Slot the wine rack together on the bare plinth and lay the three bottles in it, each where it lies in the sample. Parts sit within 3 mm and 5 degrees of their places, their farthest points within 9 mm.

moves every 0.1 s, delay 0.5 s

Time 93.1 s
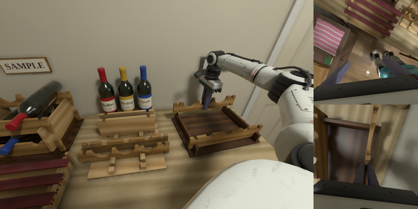C534 R568608403500600499477501597012e593542333 L405541225500600500573500568128e410494152 E457534

R499502500
R499505500501500501500
R499508500
R500511499
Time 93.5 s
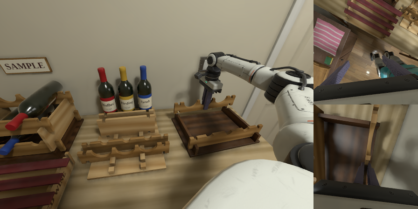C534 R569609405501600500477500597012e592542333 L405541225500600500573500568128e410494152 E457534

R500513500
R500514500
R500515500
R500518500
R501519501
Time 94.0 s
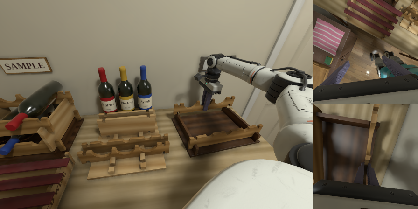C534 R569612405500600501477499597012e593542333 L405541225500600500573500568128e410494152 E457534

R500520500
R500512500
R500508500
R499505500
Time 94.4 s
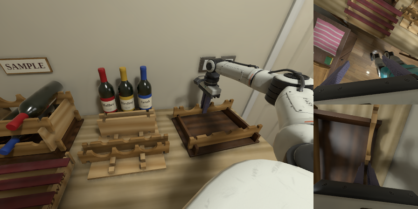C534 R569616405500600501477499597012e593543334 L406541225500600500573500568128e410494153 E457534

R499502500
hold
R500501500
hold
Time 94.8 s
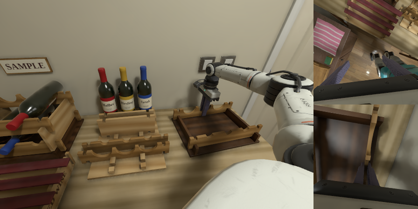C534 R569620406499600501477499597012e592544334 L406542225500600500573500568128e410494153 E457534

hold
R499502500500500500516
hold
hold
